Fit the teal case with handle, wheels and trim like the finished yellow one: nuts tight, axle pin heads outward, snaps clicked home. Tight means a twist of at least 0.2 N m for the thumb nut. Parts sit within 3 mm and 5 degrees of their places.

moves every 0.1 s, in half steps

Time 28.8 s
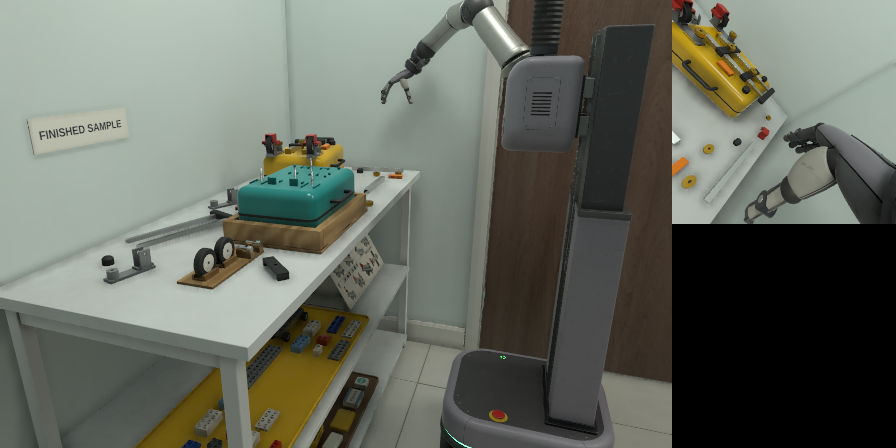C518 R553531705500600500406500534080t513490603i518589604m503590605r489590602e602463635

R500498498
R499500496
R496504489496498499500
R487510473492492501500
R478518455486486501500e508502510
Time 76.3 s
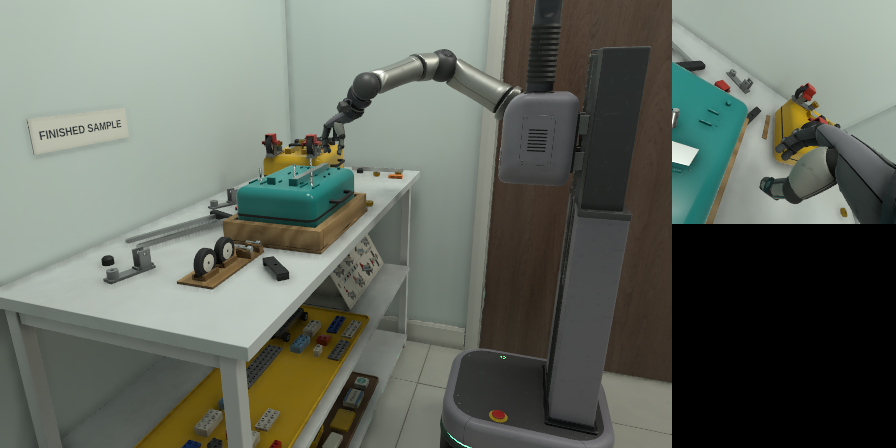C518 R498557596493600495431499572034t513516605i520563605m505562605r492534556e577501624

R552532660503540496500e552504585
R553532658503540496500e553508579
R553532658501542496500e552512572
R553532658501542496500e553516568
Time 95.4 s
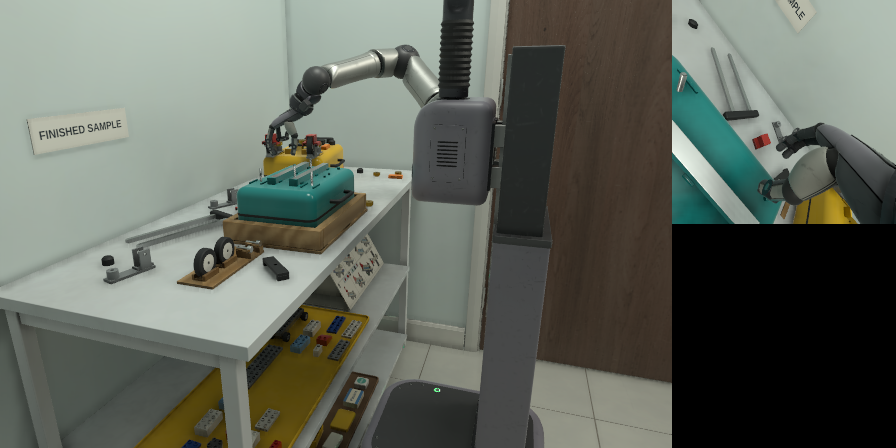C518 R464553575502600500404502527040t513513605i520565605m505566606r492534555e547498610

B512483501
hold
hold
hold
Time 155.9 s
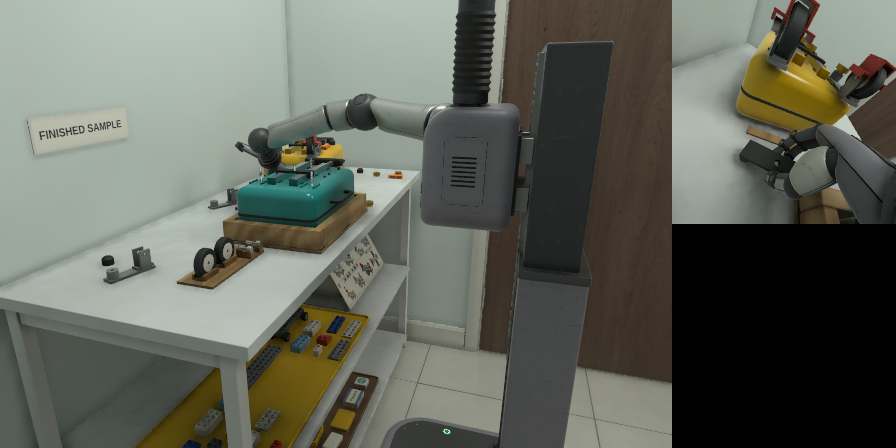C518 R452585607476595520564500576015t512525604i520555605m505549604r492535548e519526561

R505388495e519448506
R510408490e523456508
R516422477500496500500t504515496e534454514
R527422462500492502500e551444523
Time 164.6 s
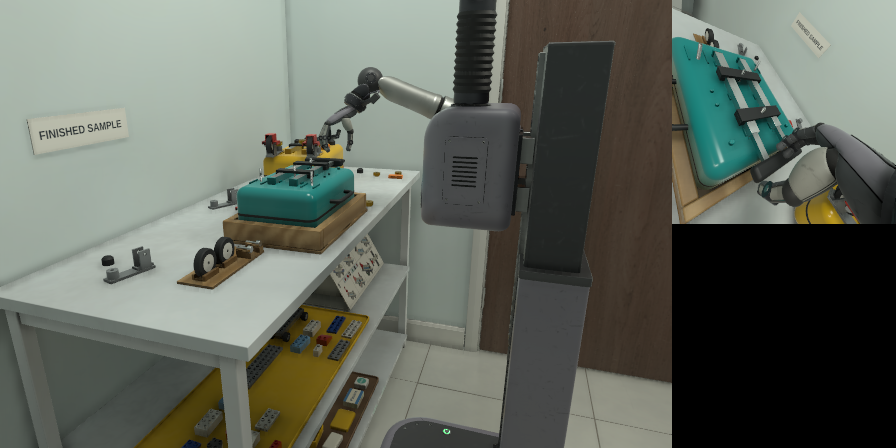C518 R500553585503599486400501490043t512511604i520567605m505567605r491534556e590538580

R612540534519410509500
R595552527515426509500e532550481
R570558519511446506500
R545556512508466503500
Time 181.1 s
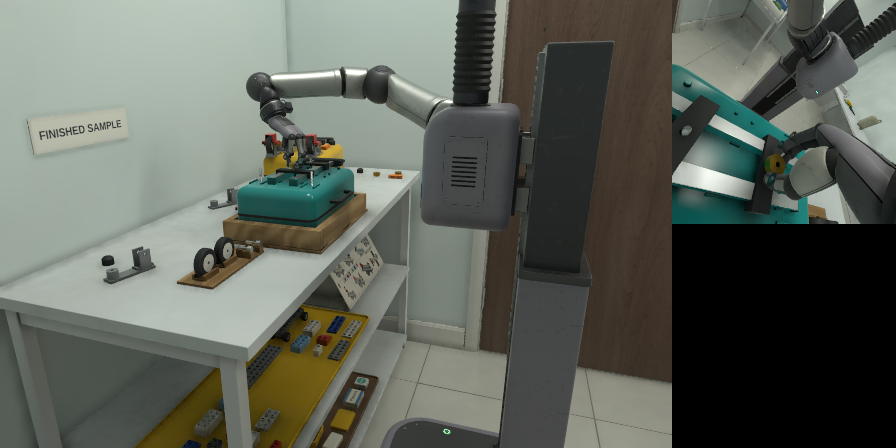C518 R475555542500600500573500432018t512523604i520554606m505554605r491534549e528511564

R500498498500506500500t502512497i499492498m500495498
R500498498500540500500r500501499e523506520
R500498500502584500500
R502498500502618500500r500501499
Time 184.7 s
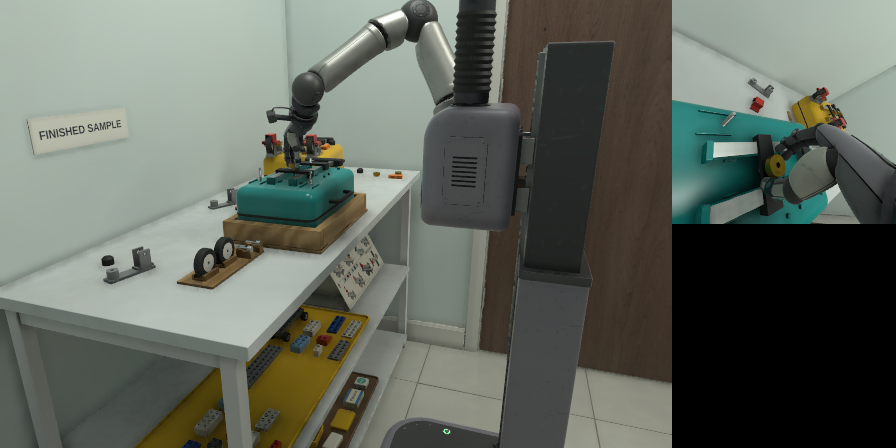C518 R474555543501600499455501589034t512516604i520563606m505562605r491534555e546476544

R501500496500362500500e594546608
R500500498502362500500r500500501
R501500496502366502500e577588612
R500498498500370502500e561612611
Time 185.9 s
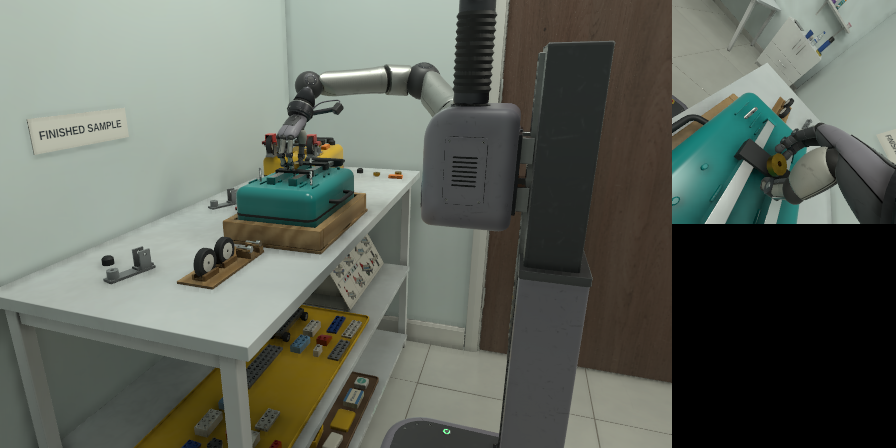C518 R475556543501600501451502413034t512516604i520563606m505562606r491534556e556510577

R499498496498358502500
R499498496498358502500
R499498496498360500500t501505500i500494500m500494500
R501498496498360500500
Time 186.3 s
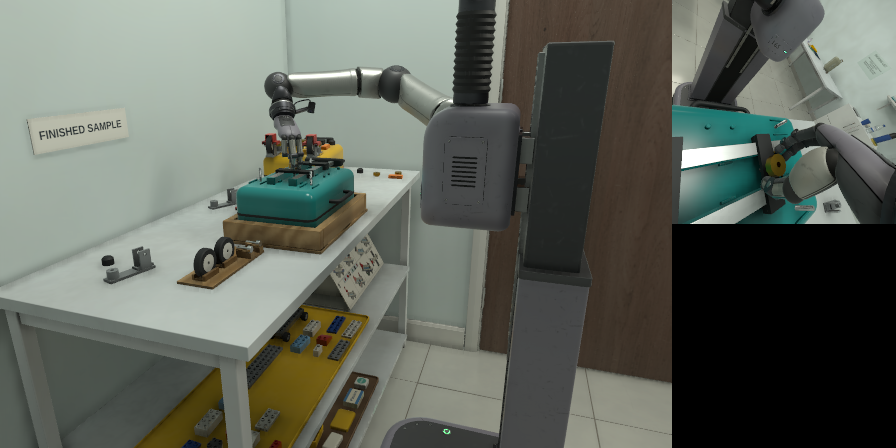C518 R474556543500600501538501408028t512518604i520560606m505559606r491534556e538511571

R501498496498384500500i500494500m500494500
R503498496500426500500t500504500i500495500m500495500
hold
Rt500504499i499497499m500497499
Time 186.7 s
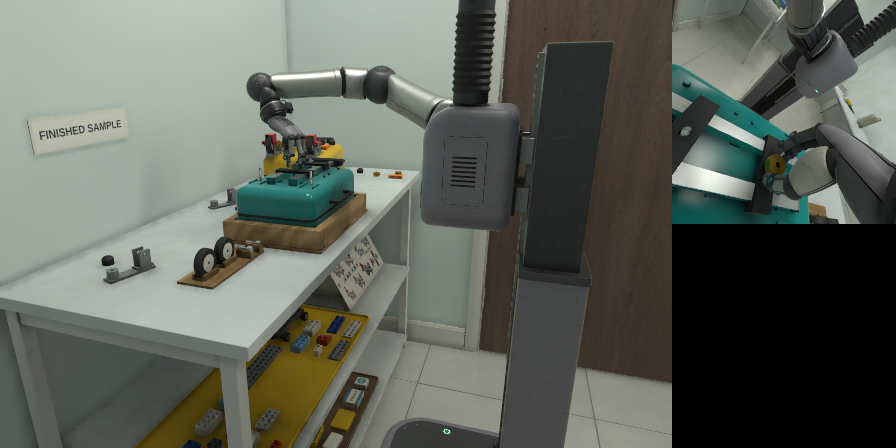C518 R474556542500600500573500431021t513521605i520555606m505554606r491534556e528511565

Rt501516495i498492497m500492496r500500498
R500498498t503526490i498487495m500487494
Rt503530487i498485495m499485493r500500497
Rt503531486i498484494m499484492
Rm499483492r500500498
Rt502529488m500484493r500500498
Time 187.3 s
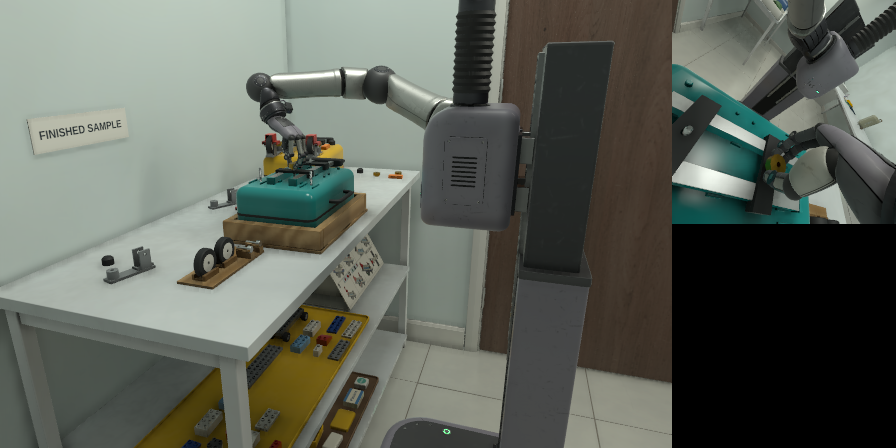C518 R474556543500600500573500432016t514524604i521553605m505553605r491534552e528511564

Rt501526490i497487496m500486494r500500498
R501498496500500500500t501522492i497489496m499488495r500500498
Rt500517494i498492497m499491496r500501498
R500498498t499512496i499494498m499493497r500501498
R500498498500508500500t499508498i499496499m500495498r500501498
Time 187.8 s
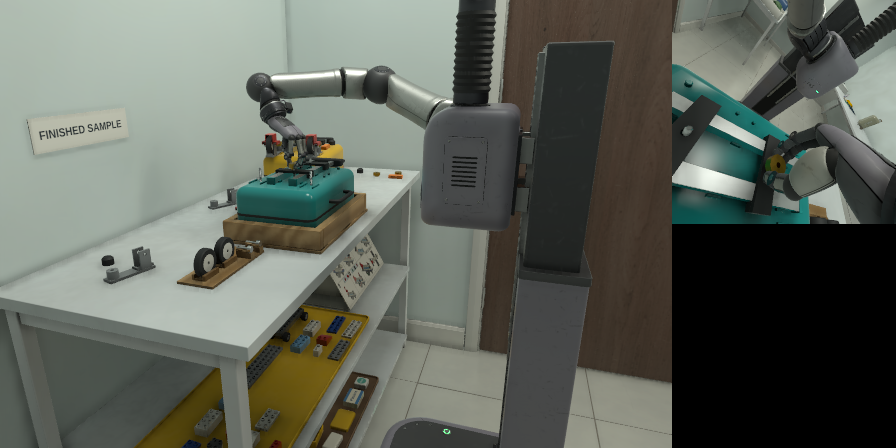C518 R474556543500600500573500432018t513523604i520553605m505554605r491535549e528511564

R500498498500544500500t500510498i499495499m500494498r500501498e526508523
R500498498500586500500t500517495i499492497m500491496
R500498498500620500500t501521493i499490497m499489495r500501499
R500498498500634500500m499489495
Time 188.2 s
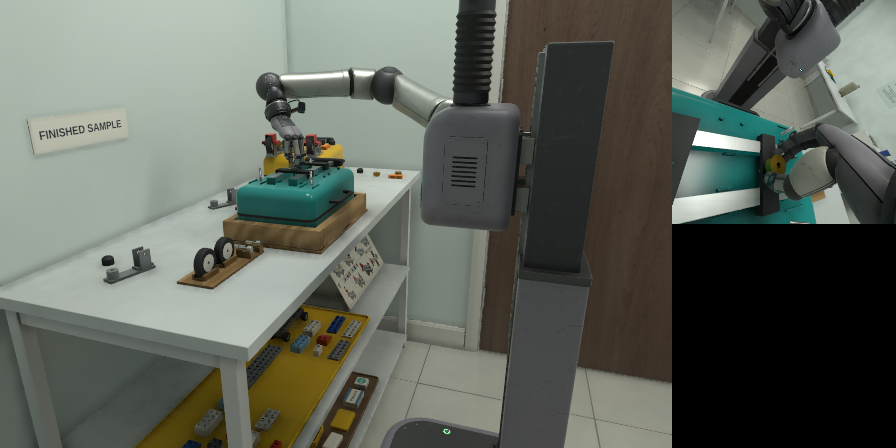C518 R475556543500600500550501414018t512523604i520553605m505554605r491536547e535512570

R500498498500640500500m499488495
R500498498500640500500t503520493m500488495
R500498498500640500500e610496532
R500498498498640502500
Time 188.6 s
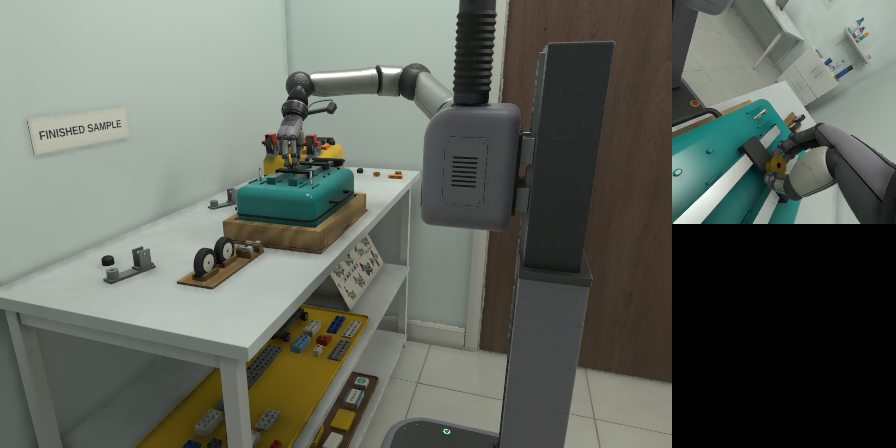C518 R475556542501600502464502407017t512524604i521552605m505554605r491536547e552510577

R500498498500638502500t502518494m500489495
R500498498500636502500
R500498498500630502500t502516495i498492498m499490496
R500498498499626504500
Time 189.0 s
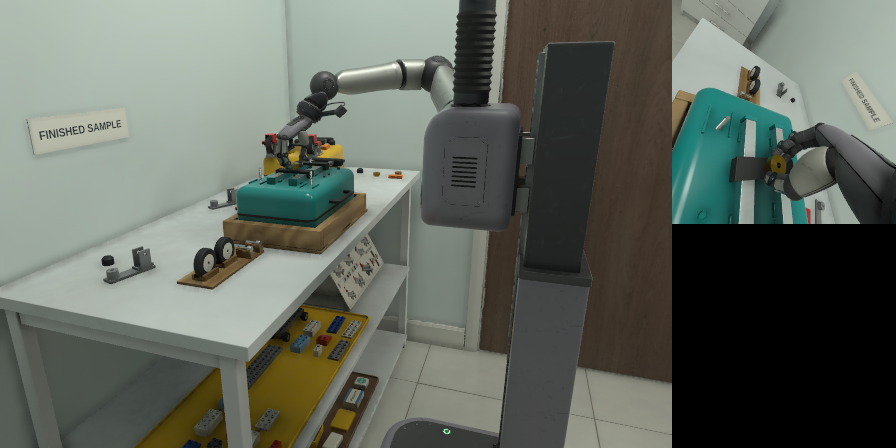C518 R474556542502600501409502459017t512523604i521552605m506554605r491536547e564504576

R500498498501624504500t503516495
R502498498502626502500t503515495i498493497e479400427
R502498500502630502500t503514496i498493498m500491497e456420431
R500498500502634502500
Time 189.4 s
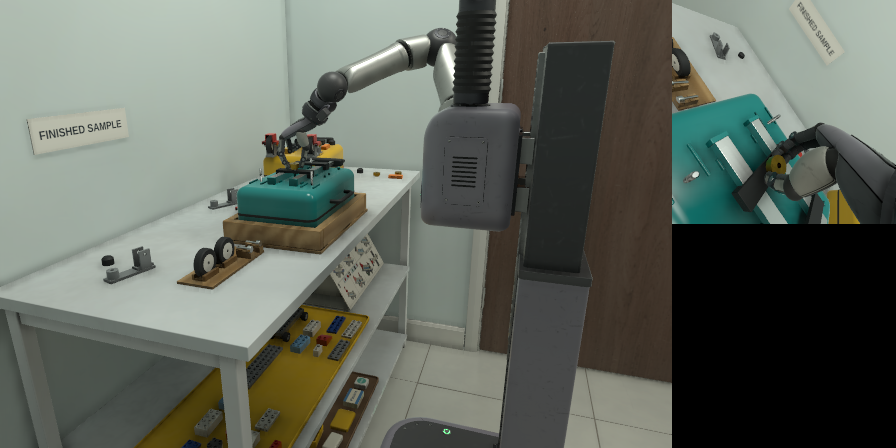C518 R475556542501600499404501528017t512523604i520553605m505554605r491536547e563489566

R500498500502638502500t503519494i499491497m500489495e417436410
R500498500504640501500
R500496498502640500500t502518494m500490496e404464401
R500496498502640500500i498492497
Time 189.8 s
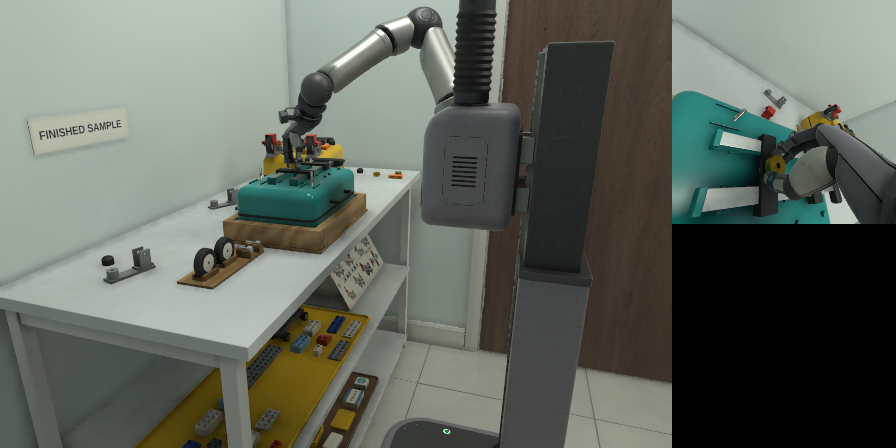C518 R475556543501600499453501588017t513523604i521552605m505553605r491536547e548479550

R501496496502640500500e407500420
R501498496502640500500
R501498496502640500500t501510498i499496499m500495498
R501496496502638500500t500501500i500499500m500499500
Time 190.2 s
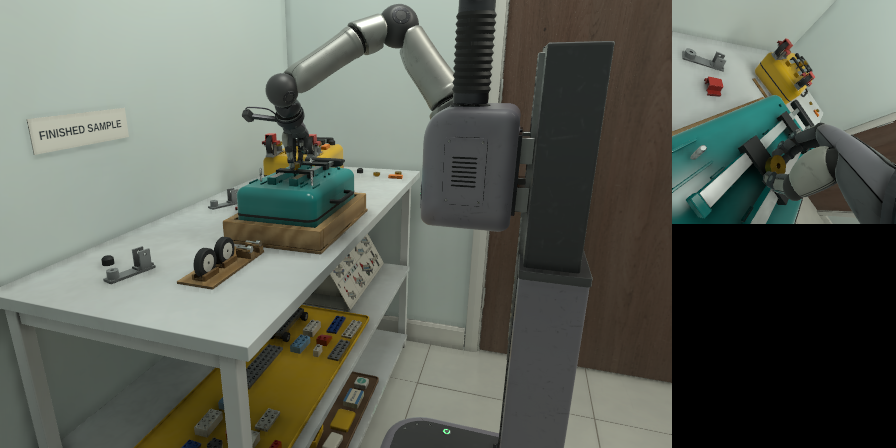C518 R475556543500600500532500595018t513523604i520552605m505553605r491536547e534480538

R499496496502618500500t500499500i500501500m500501500
R499498496500576500500t501498500i500502500m500502500e461518467
R499498496500516500500t501496500i500503500m500503499
R501498496500450500500t500494500i500508500m500506499r500499502
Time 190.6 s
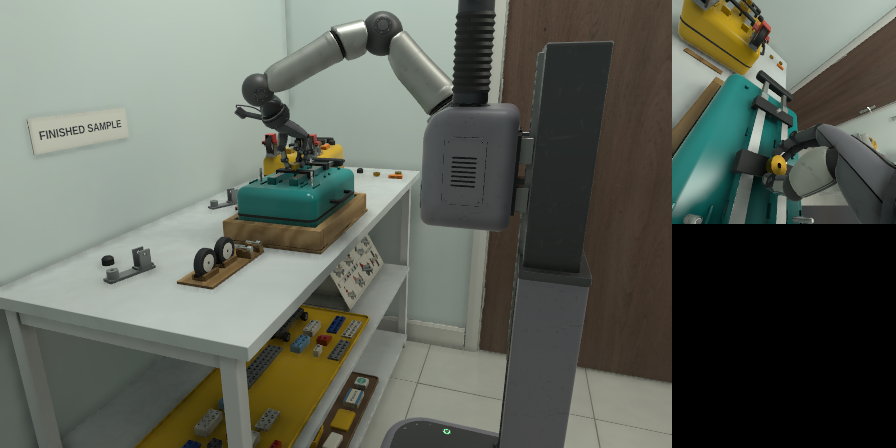C518 R474556543500600500574500568022t513521604i520555605m506557606r491536547e526483532

R503498496500400500500t500496500i500509500m500506499r500499504e548468513
R502498498500372500500i500506500r500499504e569466537
R502498498500362500500i500501500m500501500r500499505
R500498498500360500500r500499504e586478564
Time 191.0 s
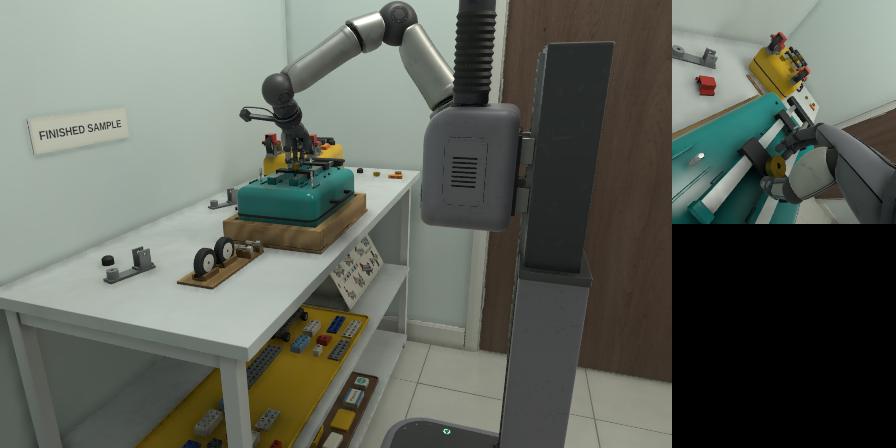C518 R474556543500600500519500598034t513516604i520563605m506563605r491535552e536478536

R501498496500360500500r500499504
R501498496500362500500e593508590
R501498496500362500500
R500500498500360502500
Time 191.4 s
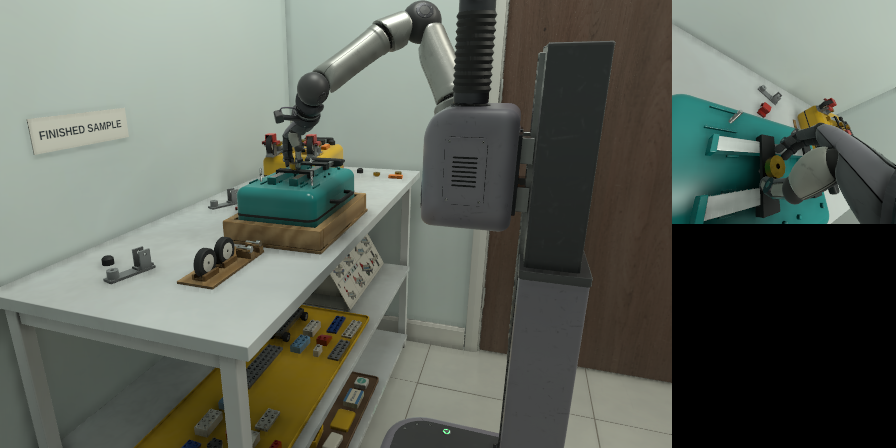C518 R474556542501600500443501582034t513516604i520562605m506563605r491534555e551478549

R500500498500362502500e588568609
R501500496500366502500e573596615
R500498498502370502500e556616608
R498498500502374502500
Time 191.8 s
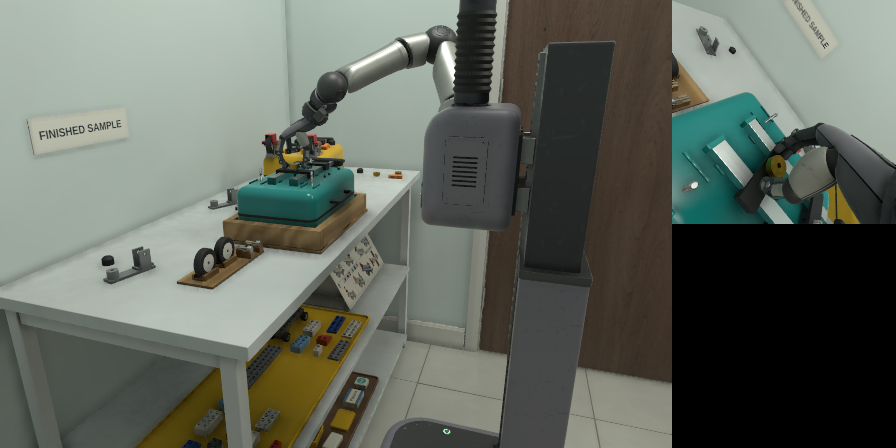C518 R475556542501600499404501527034t513516604i520562605m506563605r491534555e564491568

R498498502500376502500
R500498500500376502500
R500498500500374502500
R500498500500370502500
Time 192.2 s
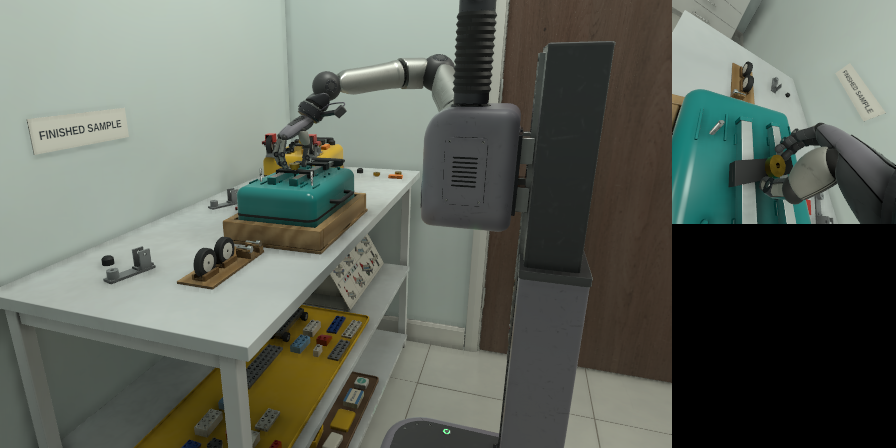C518 R475556542501600500409501458034t513516604i520562605m506563605r491534555e564506577

R500498498500364502500
R499498496498360502500e410528492
R499498496498358502500
R499498496496358501500
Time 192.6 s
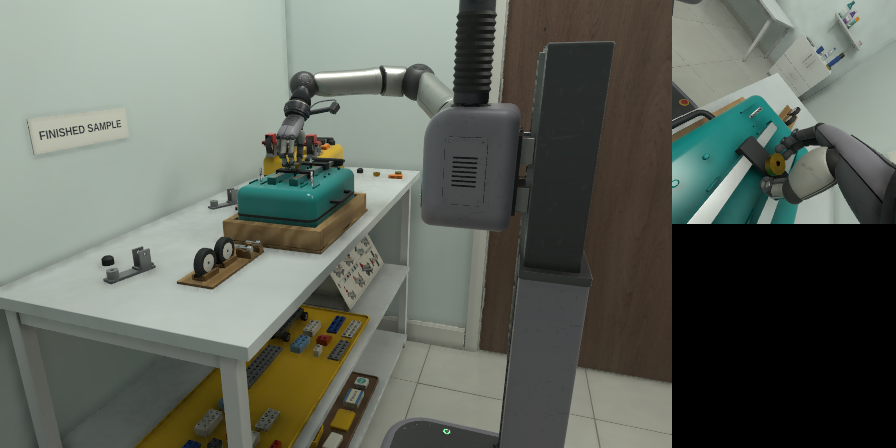C518 R475556543501600501463502407034t513516604i520562605m506563605r491534555e550511576

R499498496498358502500t500501500i500498500m500499500
R501498496498358502500t500505500i500494500m500495500
R501498496498360500500
R503498496498392500500t500504500i500494500m500495500
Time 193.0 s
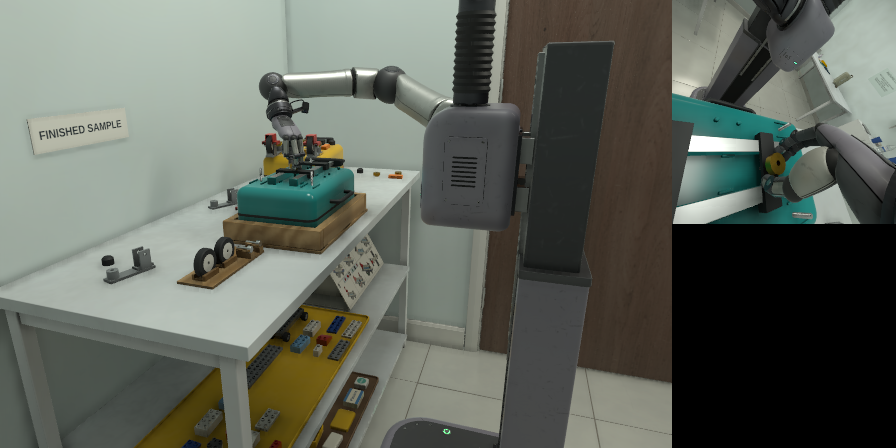C518 R474556543500600500551501414026t513519604i520558606m506559605r491534555e533512568

R501498496500436498500t500504500i500498500m500495500
R502498498t500504500i499499499m500496500
Rt500504500i499499499
R502498500500498500500t500508498i499493498m500496498
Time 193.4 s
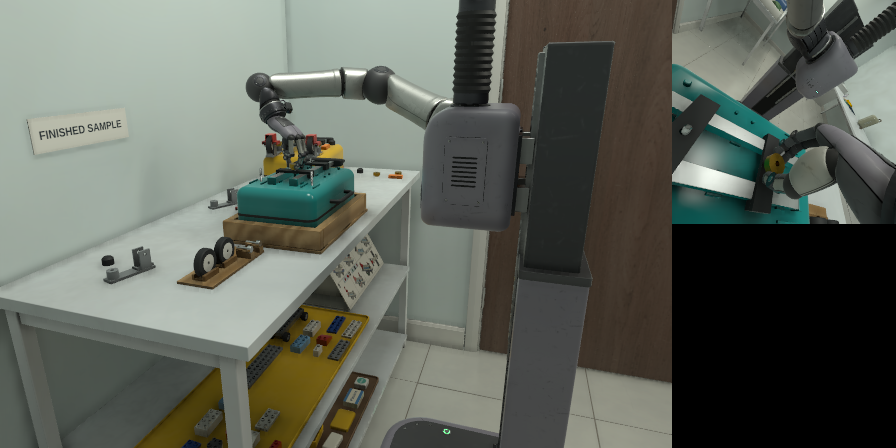C518 R474556542500600500573500432021t513523605i520557605m506555606r491534555e528512564

Rt502521492i498486496m499489495r500500498
Rt504531485i498480494m499484492
Rt504531485m499484492r500500497
Rt502523491i498486496m500488495
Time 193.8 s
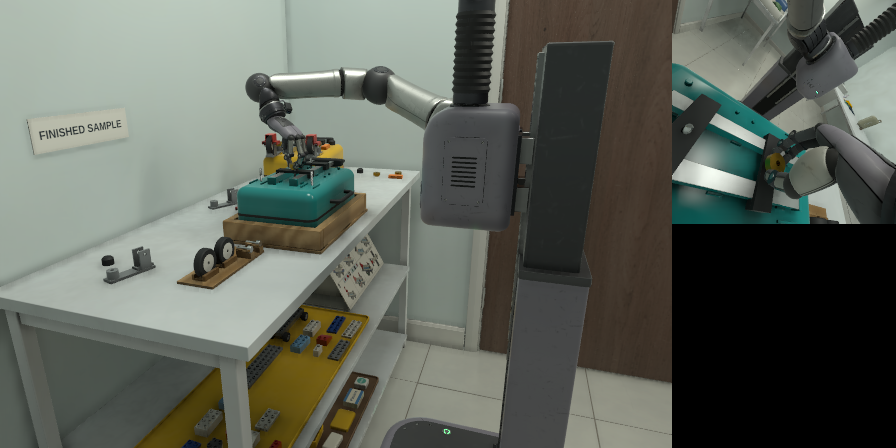C518 R474556542500600500573500432016t513525604i522554605m505554604r491534552e528512564

Rt502524490i496486495r500500498
Rt502519493i496488496m500490496r500500498
R500498498t502516495i497490497m500492497r500500498
Rt501511497i498492498m500495498r500500498
Rt501509497i499493498r500501498
R500498498500514500500r500501498
R500498498502554500500r500501498
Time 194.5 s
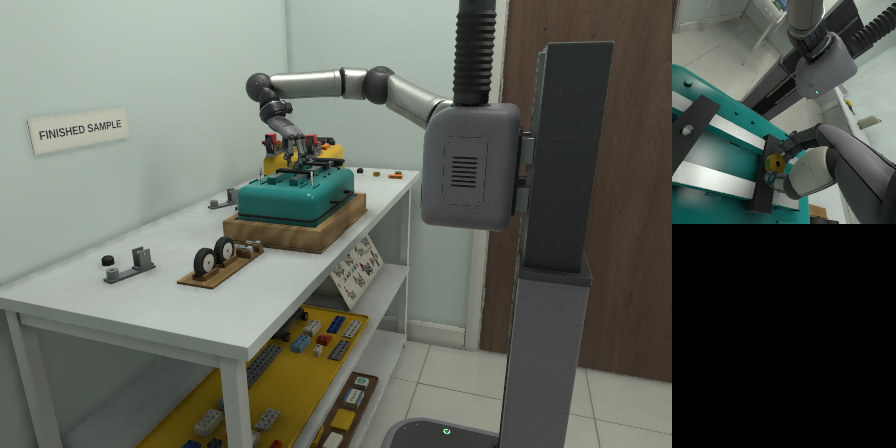C518 R474556542501600500572500431018t513524604i521555606m505554605r491535549e528512564

R500498498502596500500t502515495i498491497m500493497e563500544
R500498500502624500500t503523491i497487495m500489495r500501499
R500498500500636502500t504527488i497484494m500487494
R500498498500640502500t504530486i497482493m500485493
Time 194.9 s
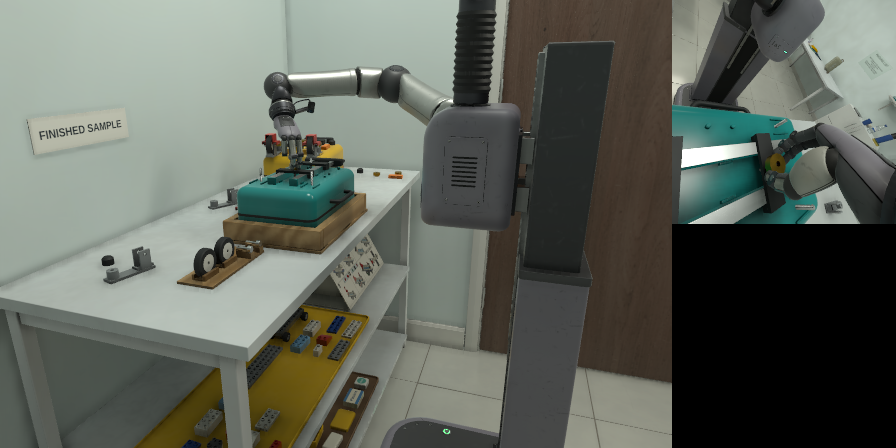C518 R474556543500600501529501404017t512525604i520555605m505554605r491535547e540511572

R500498498498640502500t504530486e614500543
R500498498498640502500
R500498498498640502500t504528488i497483494m499486494
R499498496500638502500t504524490i497485495m499488495
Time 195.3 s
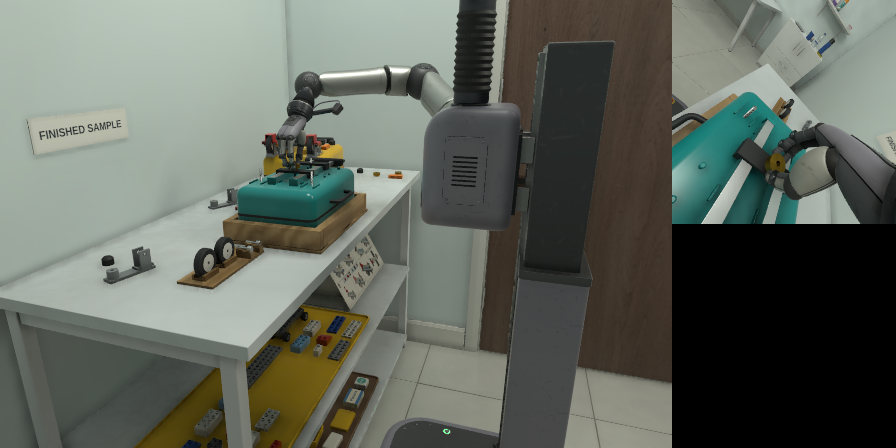C518 R475556543501600501452502412016t512525604i521555605m506554604r491536547e557510578

R499498496500636502500t503521492i497487496m499489496
R499498496500630502500t503520493i497488496m499490496
R499498496497626504500t503518494i497489497m500492497
R498498498499624504500t503517494i498490497m500493497e496396430
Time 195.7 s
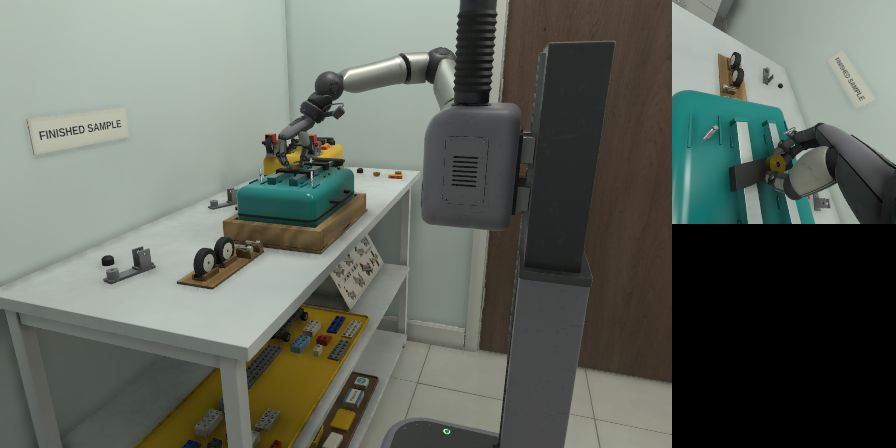C518 R475556543501600501402501479017t512524604i520554605m505553604r491536547e565499573

R498498498500626502500t503517494i498491497e473402422
R498498498500630502500t503516495
R498498498500636502500t504518494i498490497m500492497e431418400
R498498498502638502500t504522492i498488496m500490496
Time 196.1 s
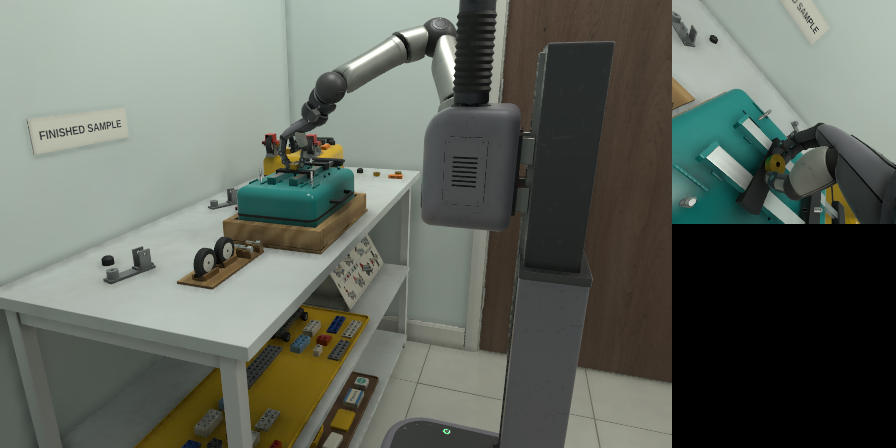C518 R475556543501600499413501550017t512524604i520554605m505554605r491536547e559483559

R498498498502640502500t504524491i497487496e407452394
R496498497502640500500
R496498497502642500500e400492411
R499498496502642500500
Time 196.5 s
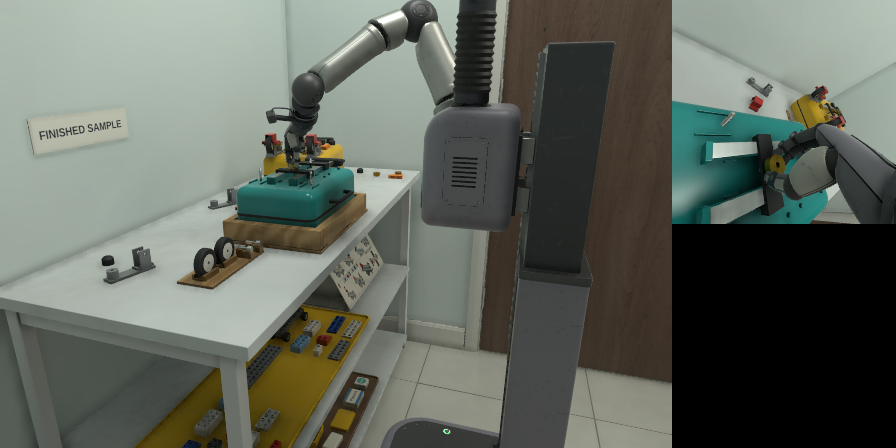C518 R475556543500600500475500597017t512524604i520554605m505553605r491536547e544476542

R499498494500640500500t504521493i499489497m500492497e409522439
R499498494500640500500t502510497i499495498m500496498
R499498496500640500500t500499500i499500500m500499500e422542470
R499498494500612498500t500498500i499502500m500501500
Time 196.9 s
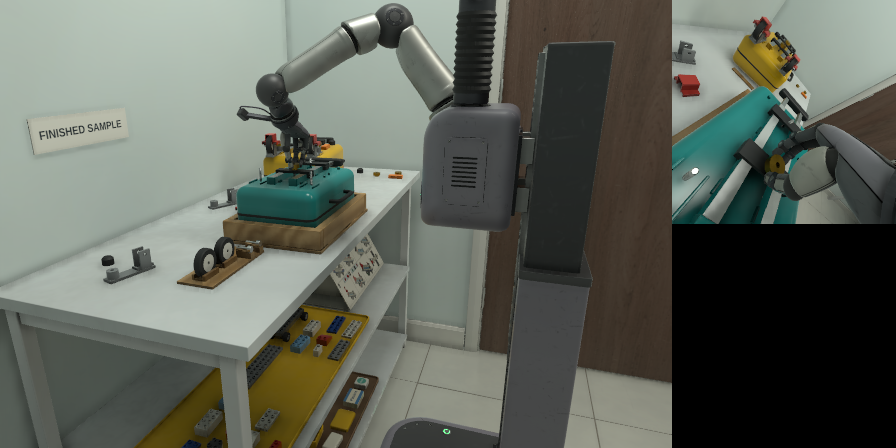C518 R475556543499600500544500590018t512523604i520554605m505554605r491536547e530481533

R501498494498568498500t501497500i500502500m500502500
R503500494498502500500t501497500i500503500m500503499
R503500496498440500500t501495500i500507499m500506499r500499502e529480509
R503500496500394500500i500506500m500506500r500499504
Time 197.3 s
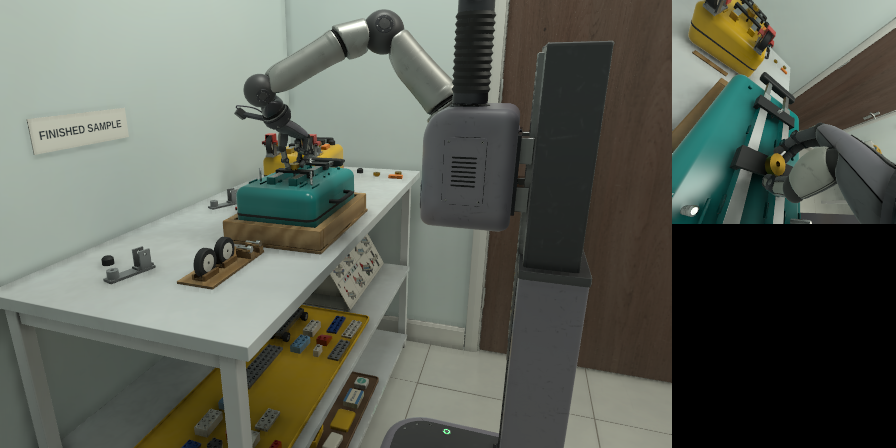C518 R474556543500600500566500576027t512519604i520559605m505558604r491535548e528482533

R502498498500370500500i500503500r500499504e571464533
R500498498500362500500r500499505
R500498498500360500500r500499504e588480563
R501498496500360500500
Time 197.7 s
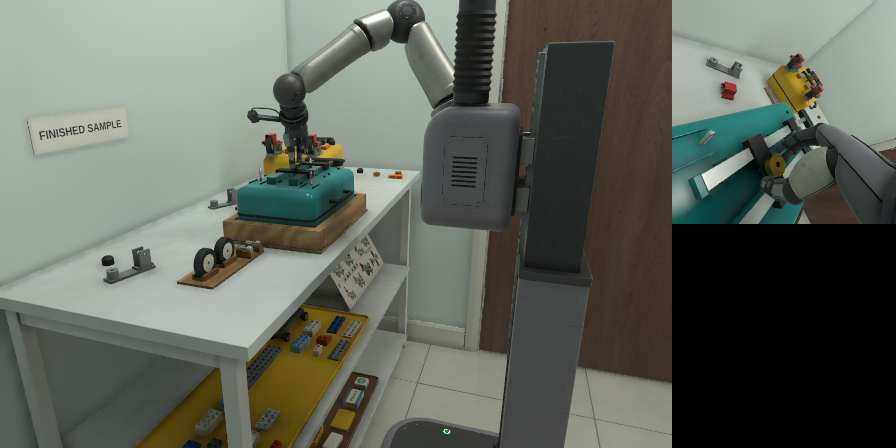C518 R475556543500600500495500600033t512517604i520562605m505562605r491534554e540477539

R501498496500360500500r500500502e595512590
R501498496500360500500
R500498498500362500500
R500498498500362500500e586572611
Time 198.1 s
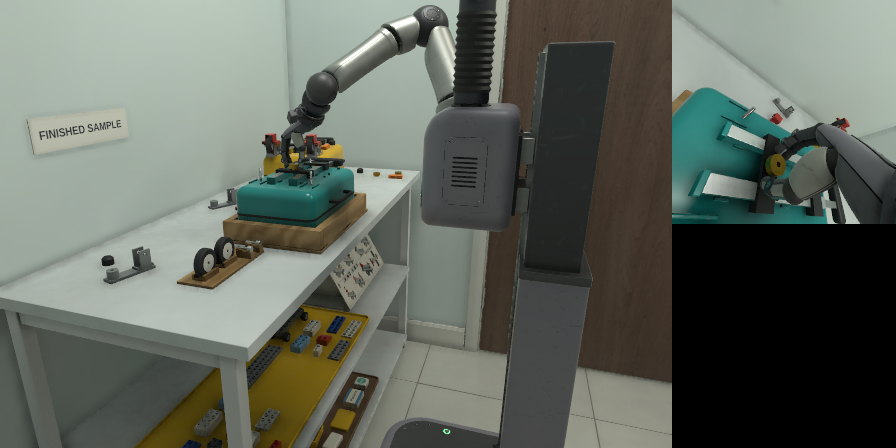C518 R475556542501600499425501566033t512516604i520562605m505563605r491534555e556480555

R501500496500364502500e572608621
R500500498500368502500e553630613
R500500500500372502500
R500498502502376502500
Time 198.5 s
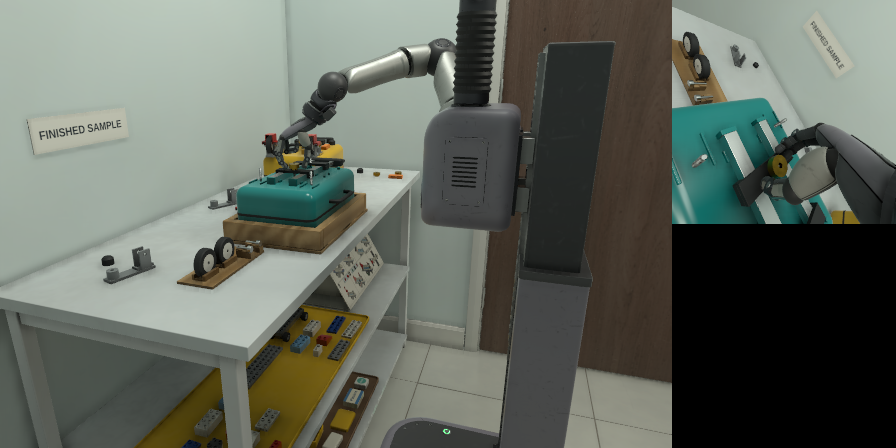C518 R475556542502600499400501496033t512516604i520562605m505563605r491534555e565498573

R500498500502374502500
R500498500500372502500
R500498500498368502500
R498498498498364502500
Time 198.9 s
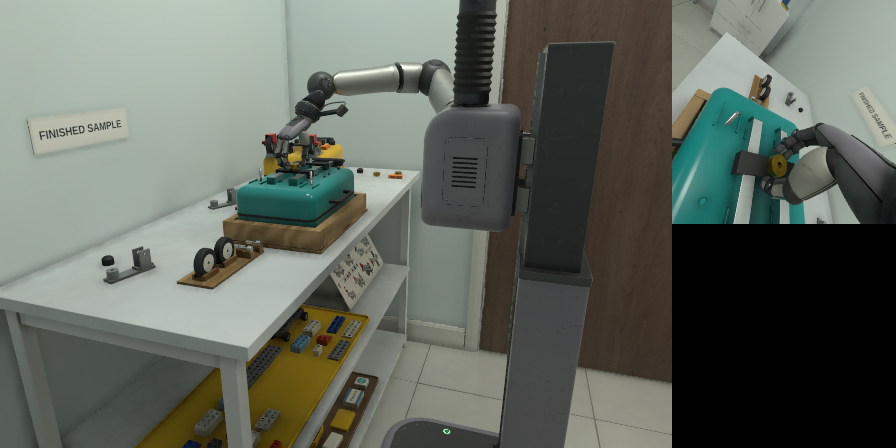C518 R475556543502600501427502431033t512516604i520562605m505563605r491534555e561509578

R499498496497360504500e405520487
R499498494497358504500
R499498496496358501500
R499498496498358502500t500503500i500496500m500497500
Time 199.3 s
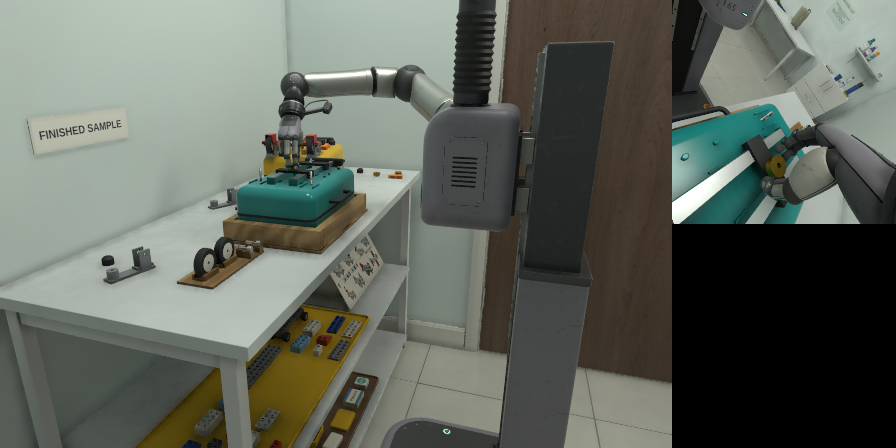C518 R475556543500600501489501401033t512516604i520562605m505563605r491534555e545511574

R501498496498358500500t500504500i500495500m500491500
R501498496498366500500i500495500m500496500e408508445
R501498496498404498500t500503500i500495500m500496500
Rt500503500i500495500m500497500
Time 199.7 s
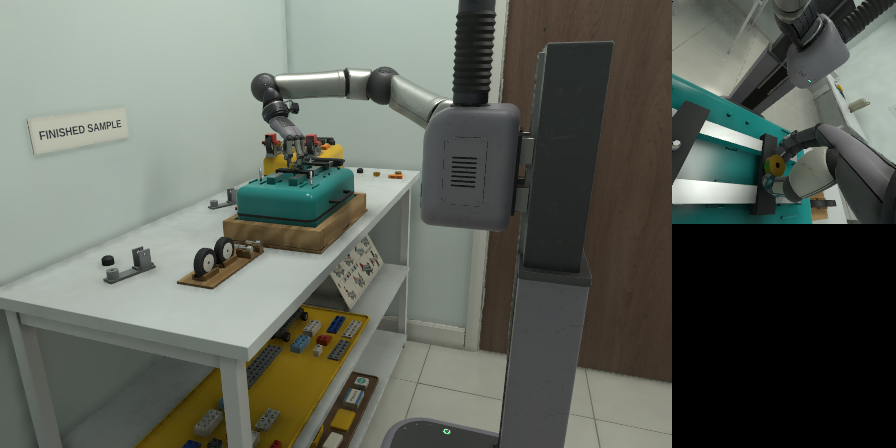C518 R474556542500600500567500426024t513520604i520556605m505557605r491534555e529512566

R502498498t500503500i500497500
Rt500499500i500499500m501500500
Rt501512497i499493498m500495498r500500499
Rt503526491i498487495m499489495r500500497
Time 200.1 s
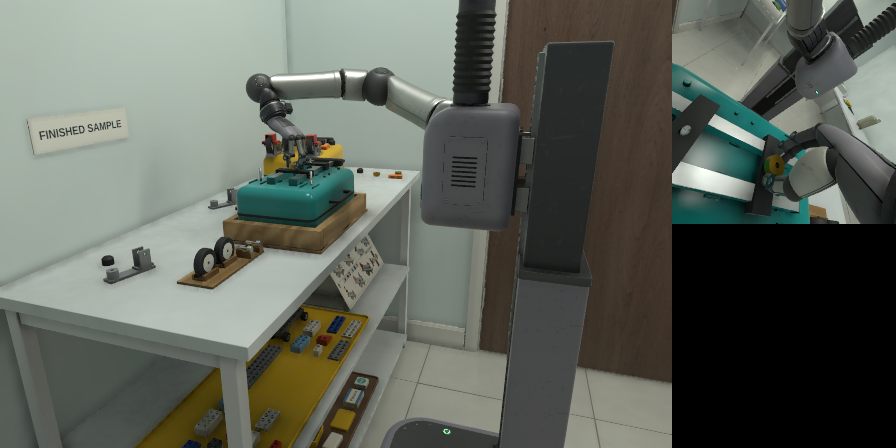C518 R475556542501600500573499431020t513521604i520554606m505554605r491534555e528512565

Rt504534485i498482493m499485493
Rr500500498
Rt505533485i497481493m500486494r500500498
Rt505530487i496483494m500487495r500500498
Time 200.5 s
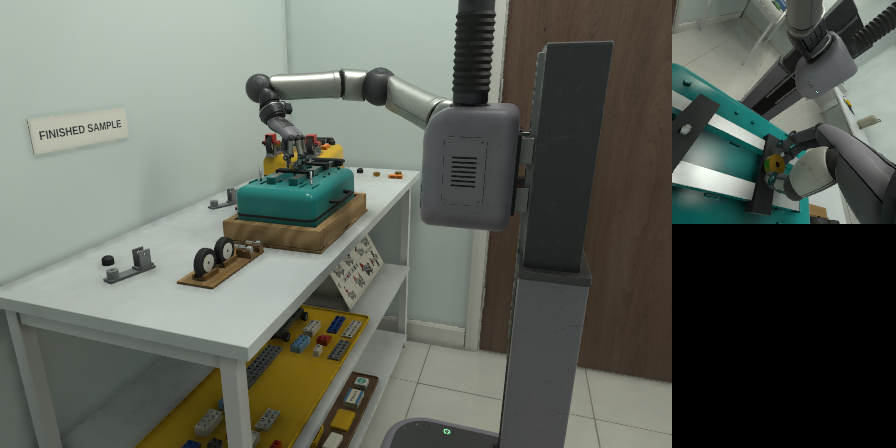C518 R474556542501600500573499431016t512524604i522553605m505552604r491534552e528512565

Rt505526490i496485495m499489496r500500498
Rt504520493i497489496m499492497r500500498
Rt504515496i498491497m499495498r500501498
Rt503511498i498493498m500497499r500501498
R502498498502524502500t503507498i499495498m500499499r500501498
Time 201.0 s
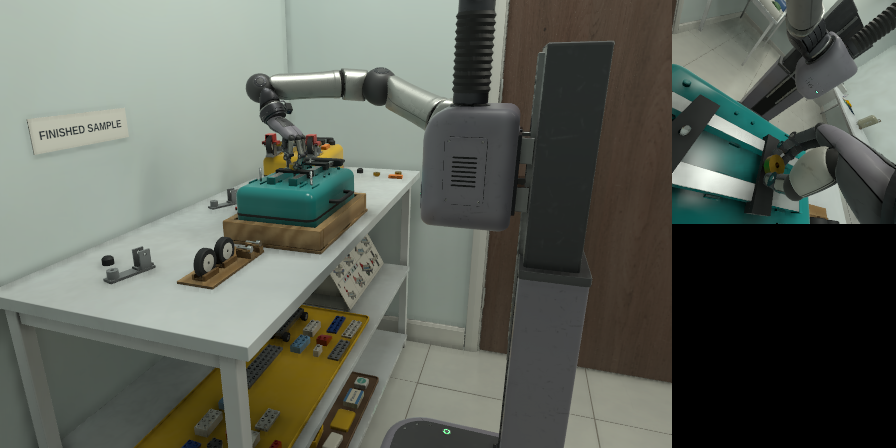C518 R475556542501600500573499431017t512522604i520553606m505552605r491535549e528512565

R502498498502566502500t503506499i499496499r500501499
R500498498502606500500t503505499i499497499m500499500r500501500
R502498498500628500500t503509498i499494498m500497499r500500501
R502498498498638500500t504516496i498491497m500494498e604500553
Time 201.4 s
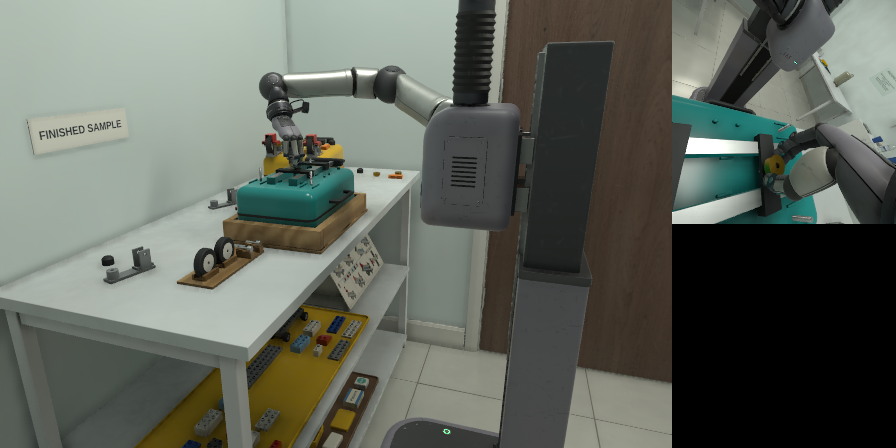C518 R474556542500600501533501406019t512522604i520553606m505553605r491536548e537511571

R502498498498640500500t505520494i498489497m500492497
R502498498498642500500t505521493i498488496m500492496r500501499
R502498498500642502500
R503498496500640502500t505518494m499492497e595488515
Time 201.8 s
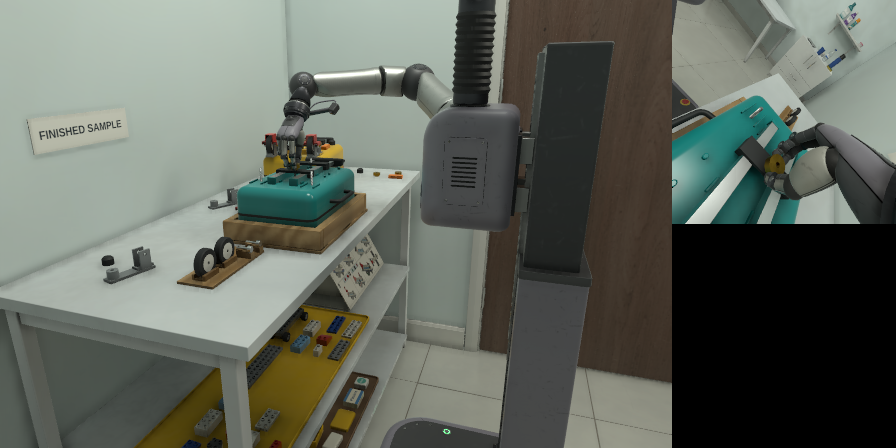C518 R474556543501600502455502411017t512523604i520553606m506553604r491536548e555510577

R501498496500636502500i498488496r500500499
R501498494497632504500m500493497
R501498494497628504500t504516495i499489496
R501498494499626504500m500494498
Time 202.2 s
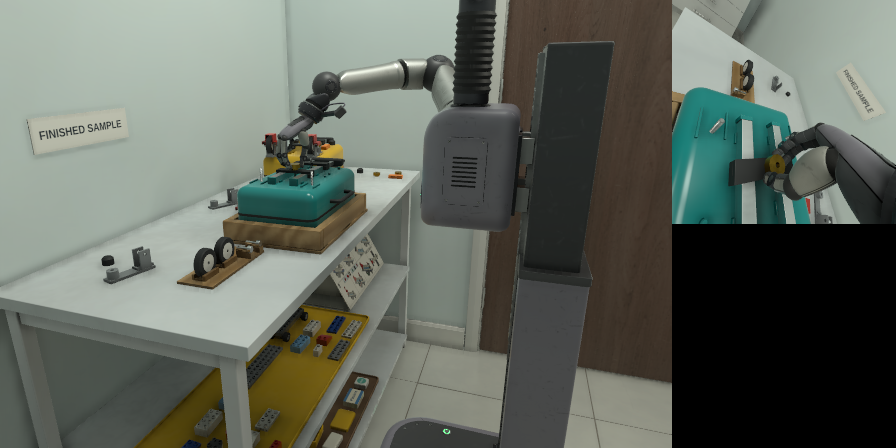C518 R475556543501600501406501467017t512523604i520553606m505552604r491536547e565504576

R501498494500626502500t504516495i499490497
R501496496502628502500t504517495i498490497e466398421
R500496498502632502500
R498498498502636502500
